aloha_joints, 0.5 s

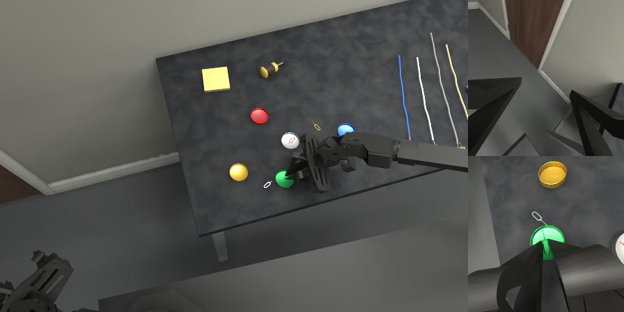R joints 56 48 65 25 40 135, 375 86 829, 5 55 -84, 100 -8 1, 8. L joints -69 -48 141 35 51 138, 228 661 1057, 63 41 -66, 61 -78 10, 66. Camera 56 298 1804, 38 -8 -92, -22 -98 -1
[-1.212, -0.844, 2.455, 0.607, 0.890, 2.406, 1.00, 0.970, 0.837, 1.136, 0.429, 0.692, 2.348, 0.12]

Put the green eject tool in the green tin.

[-1.212, -0.844, 2.455, 0.607, 0.890, 2.406, 1.00, 0.972, 0.871, 1.136, 0.462, 0.649, 2.306, 0.00]
